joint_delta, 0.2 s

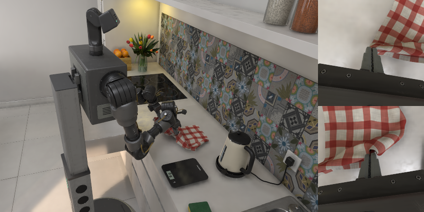R joints 11 -7 -14 108 -40 -104 52, 488 -97 450, 34 0 -94, 0 -100 0, 2. L joints 13 5 -35 115 -7 -104 41, 471 92 468, 39 0 -92, -1 -100 0, 2. Torso joints 943. Base. Camera -237 -1069 1323, 45 74 -50, 87 -49 6

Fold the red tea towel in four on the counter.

R485499508474505510492498 L480506492496504509510498 B500500500
